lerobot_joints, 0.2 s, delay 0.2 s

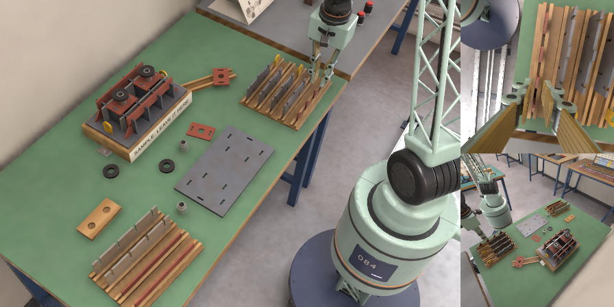R joints 124 17 135 0 27 -126, -248 -406 919, 0 0 -100, 2 -100 0, 19. Torso joints 21. Base. Camera 878 -60 2001, -52 -31 -80, -54 84 3
{"j1.pos": 124.4, "j2.pos": 17.4, "j3.pos": 135.3, "j4.pos": -0.1, "j5.pos": 27.3, "j6.pos": -125.5, "grip.pos": 11, "t1.pos": 20.6, "forward.pos": 0.0, "left.pos": 0.0, "turn_left.pos": 0.0}

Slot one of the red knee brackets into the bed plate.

{"j1.pos": 124.4, "j2.pos": 20.6, "j3.pos": 136.9, "j4.pos": -0.1, "j5.pos": 22.6, "j6.pos": -125.4, "grip.pos": 11, "t1.pos": 20.6, "forward.pos": 0.1, "left.pos": 0.0, "turn_left.pos": 0.0}
